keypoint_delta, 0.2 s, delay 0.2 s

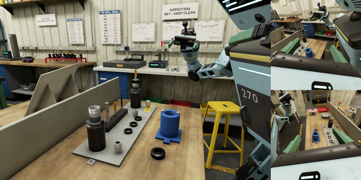R 236 26 855, -40 33 -85, -91 -14 38, 110. L 280 15 387, -10 17 98, 95 31 4, 104. Camera 393, 0 29 96, 100 0 0

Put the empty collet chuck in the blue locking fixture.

R500500500 L431538530455504508470532470
